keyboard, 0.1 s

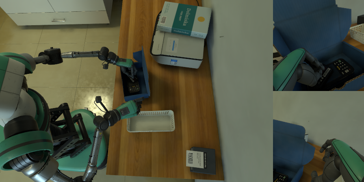R -74 897 329, 31 76 57, 89 -45 12, 38, tips 15 10 114, 15 84 116, 6 43 77, -10 40 66, -21 39 60. L -106 1028 541, 28 88 -39, -96 26 -10, 0, tips 14 -43 120, 24 -50 126, 4 -49 122, -10 -42 60, -22 -40 54. Base. Camera 1078, -7 92 39, 100 8 0

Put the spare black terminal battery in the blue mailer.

R> z37 thumb -2 -7 2 index 2 6 1 middle 0 22 15
